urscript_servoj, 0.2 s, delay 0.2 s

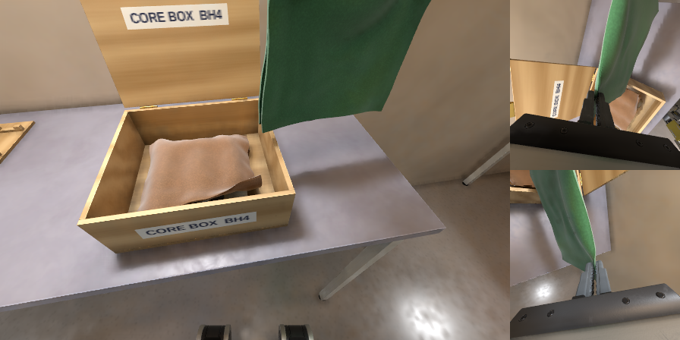R joints 112 51 -69 95 90 -95 -60, 504 -235 362, 55 16 -82, 79 22 58, 6. L joints 131 -3 -89 73 94 -101 -2, 454 -59 364, 55 15 -82, -79 -21 -57, 6. Torso joints 377. Base. Head 0 49. Camera 118 0 398, 66 0 -75, 0 -100 0
servoj([1.9513, 0.8925, -1.2127, 1.6656, 1.5677, -1.6635, -1.0399]) # right
rq_move(241) # right
servoj([2.2830, -0.0606, -1.5589, 1.2678, 1.6448, -1.7611, -0.0271]) # left
rq_move(241) # left
set_torso([0.377])
set_base([0.000, 0.000, 0.0000])
set_head([-0.0018, 0.8502])

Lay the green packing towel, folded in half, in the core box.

servoj([1.9526, 0.8903, -1.2126, 1.6632, 1.5664, -1.6645, -1.0402]) # right
rq_move(238) # right
servoj([2.2829, -0.0597, -1.5603, 1.2670, 1.6450, -1.7656, -0.0219]) # left
rq_move(238) # left
set_base([-0.036, -0.004, 0.2099])
